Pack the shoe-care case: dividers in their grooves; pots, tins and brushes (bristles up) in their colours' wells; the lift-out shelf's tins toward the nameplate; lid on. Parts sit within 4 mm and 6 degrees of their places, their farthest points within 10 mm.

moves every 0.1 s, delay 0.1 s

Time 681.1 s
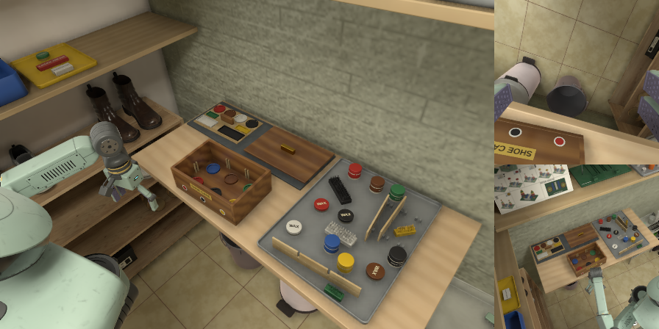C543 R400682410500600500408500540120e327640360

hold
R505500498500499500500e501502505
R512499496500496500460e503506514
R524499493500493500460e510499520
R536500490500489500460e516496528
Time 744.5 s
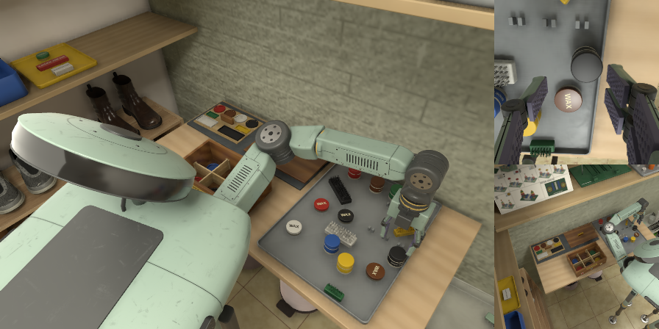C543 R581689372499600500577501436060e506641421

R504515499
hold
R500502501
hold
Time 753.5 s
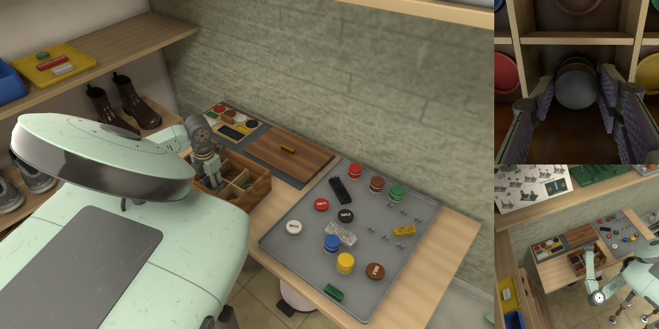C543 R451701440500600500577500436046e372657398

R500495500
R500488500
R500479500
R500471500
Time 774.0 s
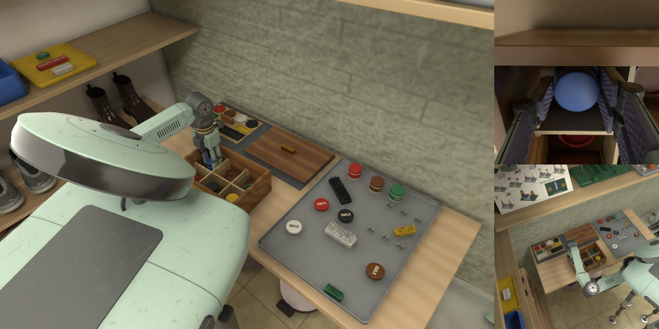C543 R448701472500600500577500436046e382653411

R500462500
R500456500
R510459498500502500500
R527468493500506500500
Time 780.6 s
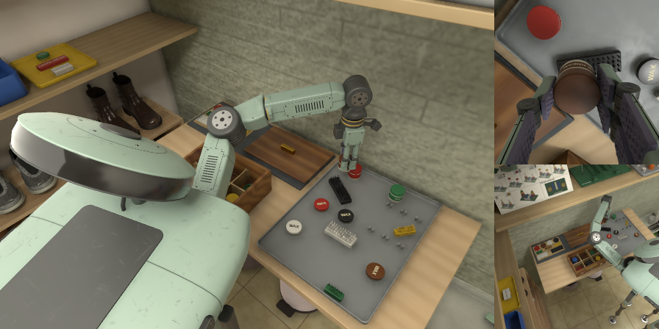C543 R558681443501600501509501400041e469638438

R444494509499486500500
R443494509500486501500e446503501
R442494509500486501500e449511501
R443494510499486501500e449510497
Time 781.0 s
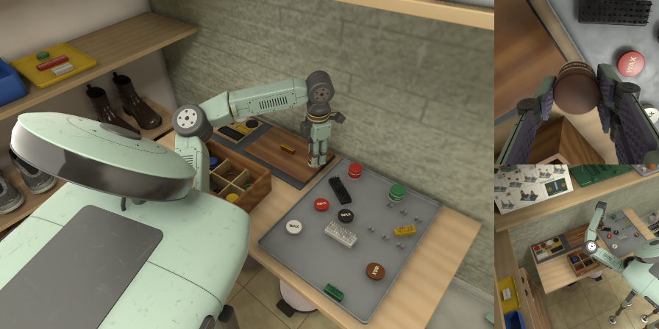C543 R534678447501600501529501404041e445636439

R443494510499486501500e449503490
R442494509499486501500
R444494509500486500500
R443494509500486500500
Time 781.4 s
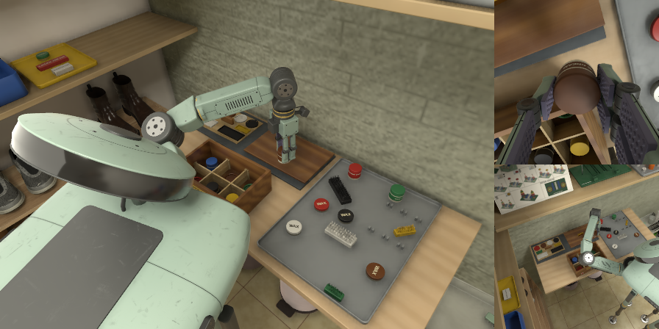C543 R510675451500600500548500412041e424638435

R442494509499486501500
R443495509499486501500e458497473
R444495509500486501500e460496470
R447496509500487500500e465501472
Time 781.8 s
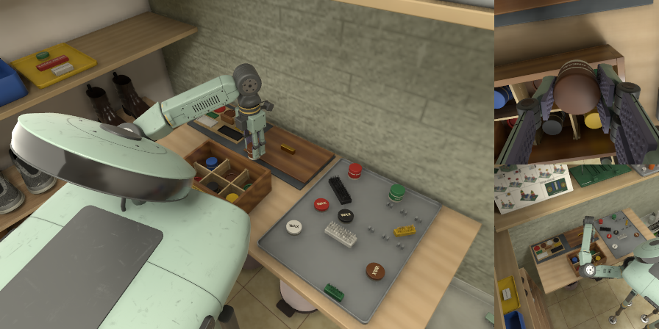C543 R485673455500600500565500424041e404638425

R456507508500489500500
R469518505500492500500
R484520502500496501500
R495514501
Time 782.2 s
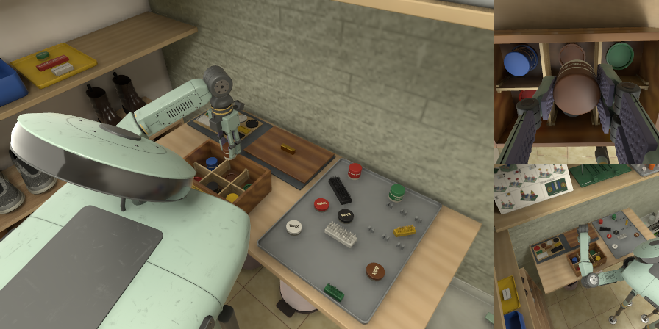C543 R467675457501600500576500435041e391641415

R499507500
R500502500
hold
hold
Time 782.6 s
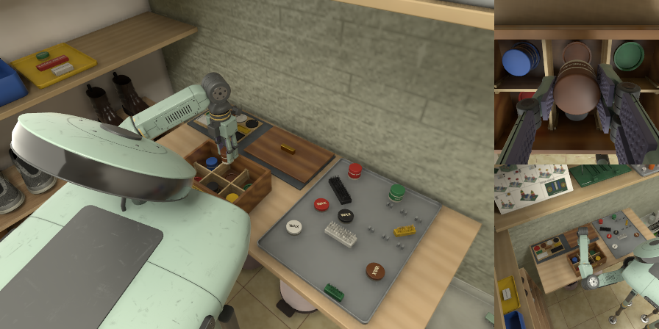C543 R465679458500600500577500436041e389643415

R500507500
R500517500
R500528501
R499535501
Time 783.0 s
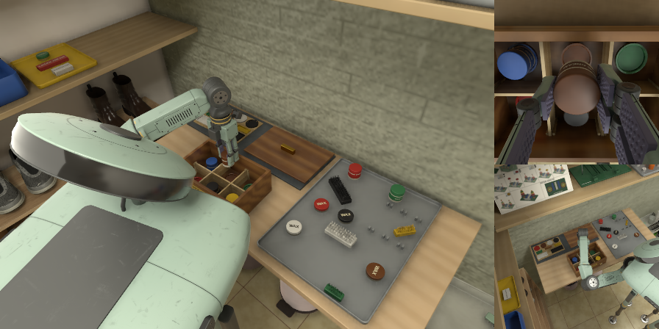C543 R465684458500600500577500436041e389644415

R499538500
R500534499
R501525499
R500514500
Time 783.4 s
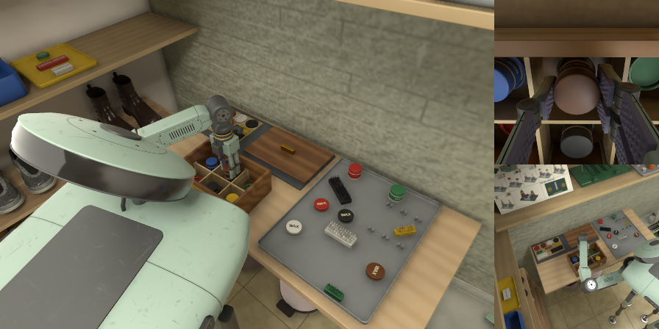C543 R465699458500600500577500436041e386651416

R500509500
R500508500
hold
hold
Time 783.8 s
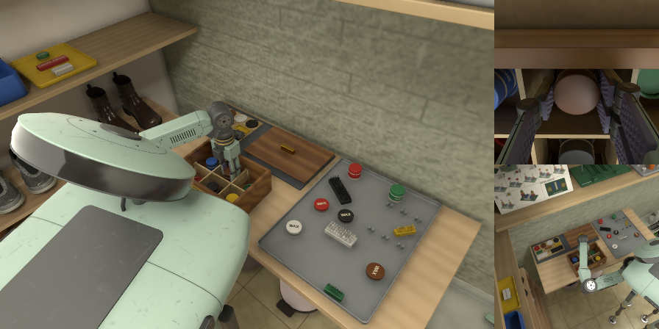C543 R465703458500600500577500436041e386654416

R500502500500500500510
R500502500500500500505
hold
R500499500
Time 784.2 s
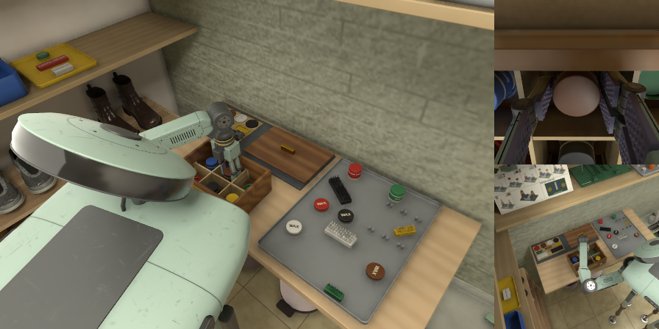C543 R465704458500600500577500436046e386654416

R500498500
R500493500
R500486500
R500476500
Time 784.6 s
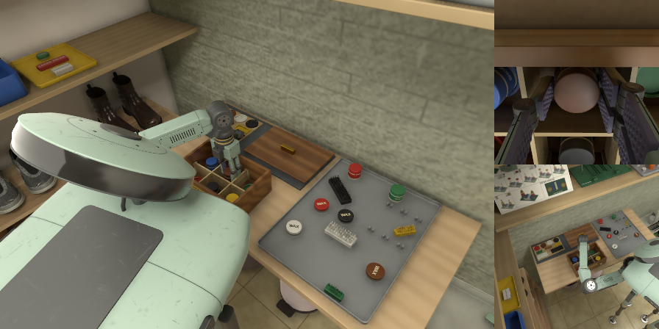C543 R465702458500600500577500436046e386654416

R500467500
R500460500
R503457500
R519463500500506500500
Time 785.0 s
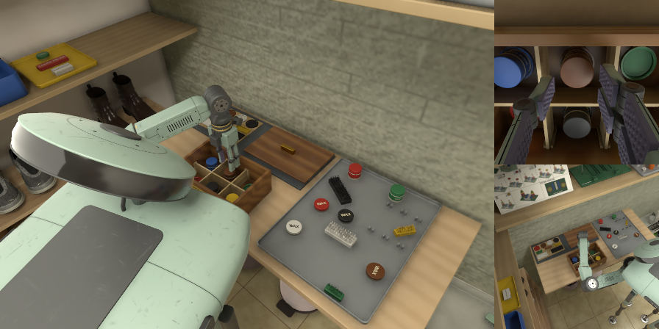C543 R465687458500600500577500436046e387647415

R537473499499512500514
R550487499499515501500
R554497499500516500500
R554503499501517500500
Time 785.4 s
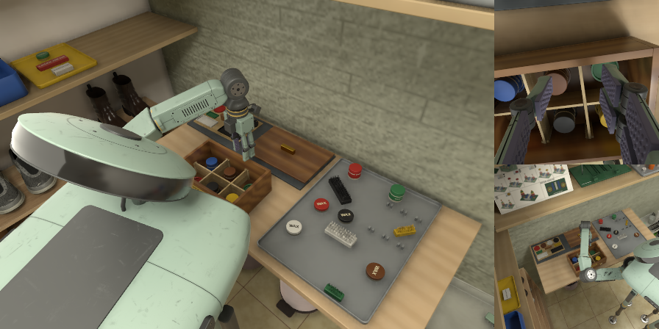C543 R481677457500600499565500424053e399640422

R556505499501518500500
R556506498500517500500
R554505498500517499500
R555505499500517499500
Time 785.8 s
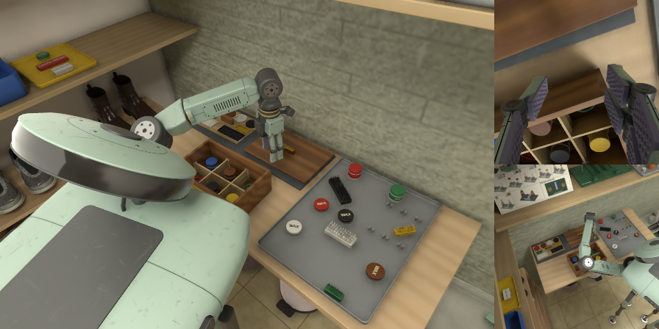C543 R505679457499600500543500410060e418639434

R554506499500517499500
R556506499501517499500
R555506499501517499500
R554506499500517499500
